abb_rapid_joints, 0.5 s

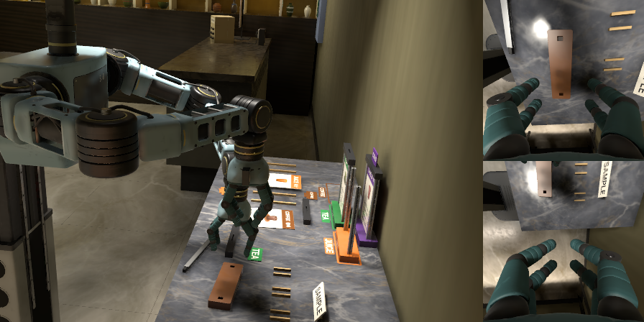R joints 91 41 -90 96 -91 89 -124, 507 -162 319, 4 0 -100, 100 -2 4, 20, tips 18 -18 131, 19 18 131, -19 18 131, -19 -18 131. L joints 70 21 -96 85 74 -74 -118, 457 41 134, -2 -3 -100, 100 -9 -1, 69, tips 18 43 131, 19 -43 131, -19 -43 131, -19 43 131. Torso joints 793. Base. Camera 569 -1110 782, -8 94 -34, 99 10 5
T_ROB_R: MoveAbsJ [91.2,40.9,-90.0,95.5,-90.7,89.3,-124.1], vmax, fine, tool0;
T_ROB_R: g_MoveTo 19.6;
T_ROB_R: Set_thumb [18.4,-18.2,131.0];
T_ROB_R: Set_index [18.6,17.7,131.1];
T_ROB_R: Set_middle [-18.6,17.7,131.0];
T_ROB_R: Set_ring [-18.6,-18.3,131.4];
T_ROB_L: MoveAbsJ [70.4,20.9,-96.3,84.8,74.1,-74.1,-118.3], vmax, fine, tool0;
T_ROB_L: g_MoveTo 69.4;
T_ROB_L: Set_thumb [18.5,42.8,130.7];
T_ROB_L: Set_index [18.6,-42.8,130.9];
T_ROB_L: Set_middle [-18.6,-42.8,131.0];
T_ROB_L: Set_ring [-18.6,42.9,130.8];
Set_torso [793.0];
Set_base [0.0,0.0,0.0];

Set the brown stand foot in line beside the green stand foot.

T_ROB_R: Set_thumb [18.4,-17.3,131.2];
T_ROB_R: Set_index [18.6,17.6,131.1];
T_ROB_R: Set_middle [-18.6,18.2,131.3];
T_ROB_R: Set_ring [-18.6,-18.2,131.5];
T_ROB_L: MoveAbsJ [68.2,19.2,-98.8,83.6,70.3,-72.3,-115.3], vmax, fine, tool0;
T_ROB_L: g_MoveTo 69.5;
T_ROB_L: Set_thumb [18.5,43.0,130.7];
T_ROB_L: Set_index [18.6,-43.2,130.9];
T_ROB_L: Set_middle [-18.6,-43.1,131.0];
T_ROB_L: Set_ring [-18.6,43.3,130.8];
Set_base [0.0,0.2,0.0];
